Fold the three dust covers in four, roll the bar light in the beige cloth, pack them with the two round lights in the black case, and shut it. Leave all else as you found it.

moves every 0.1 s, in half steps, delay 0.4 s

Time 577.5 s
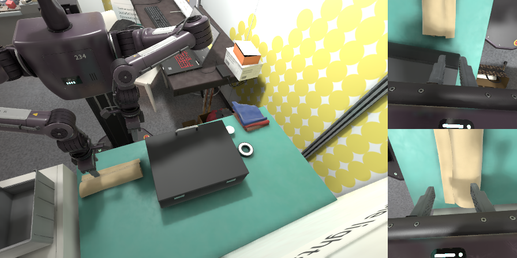C555 R410692332499600501536501407061e342594324 L449672360495598482465515592023e508587414

R527510491 L561470515491502505500
R524512492499500497503 L561474515492502503500
R519510495 L551480513492500503500
R512508496 L537486510495500502500
R505504498500500500500 L517494507
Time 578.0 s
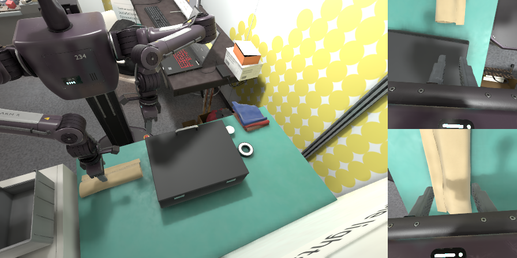C555 R419694328499600501536501407065e351595325 L466661364488596473465522591023e515598443

L504498501
R497500501
hold
hold
hold
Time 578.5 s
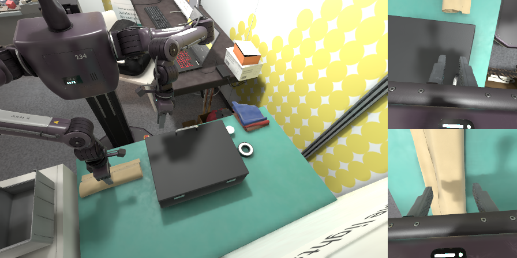C555 R423696327500600500536500407068e354597325 L475659366486594469465524591023e515605452

hold
R496498500
hold
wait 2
R497506501
R497514501
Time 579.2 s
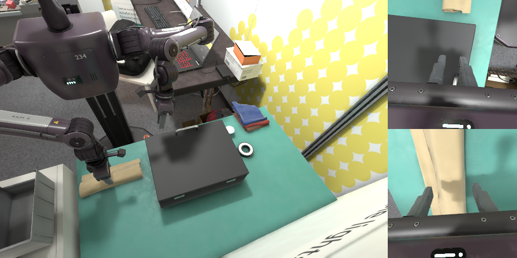C555 R422696327500600500536500407068e354597325 L475659366486594469465524591023e515605452

R497524501
R497528501
R499532502
R497532501
R497532501
R497530501
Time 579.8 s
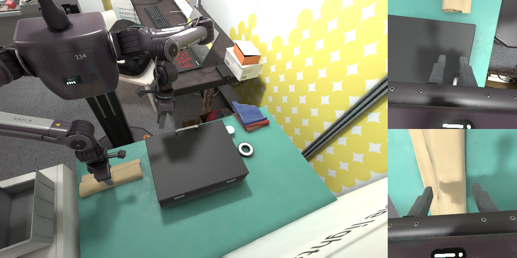C555 R422700327500600500536501407068e355599325 L475659366486594469465524591023e515604452

R497524501
R497518501e508508501
R498508499498498499500e507498503
hold
R497498501500500500500
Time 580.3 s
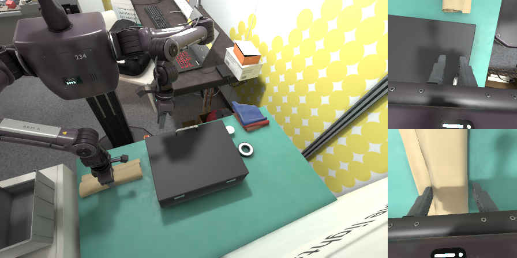C555 R422709327500600500536501407068e357605324 L475659366486594470465524591023e515604452

hold
R497500501500500500460
R497500501500500500460
R497498501500500500460
hold
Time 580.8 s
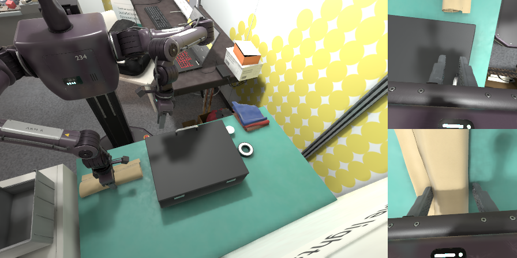C555 R422711327500600500537500407068e358605325 L475659366486594469465524591023e515605452

R497498501500500500460
R497500501500500500490
R497500501500500500490
R497500501500500500490
R497500501500500500490
R497500501500500500490
